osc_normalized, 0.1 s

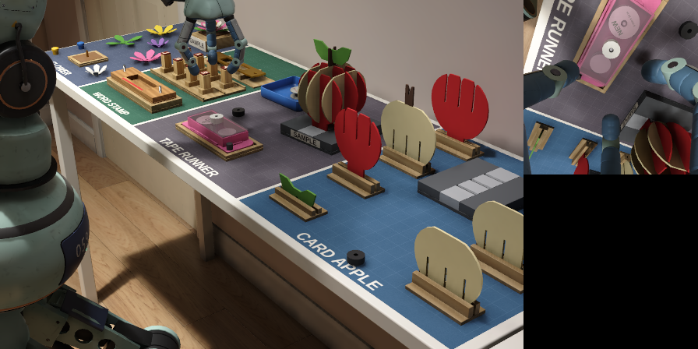R 255 237 152, 0 -1 -100, 81 59 -1, 59, tips 0 -38 146, 33 18 146, -33 19 146. Base. Camera 418 -1131 613, -5 89 -45, 100 4 -4

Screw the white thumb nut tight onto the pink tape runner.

done
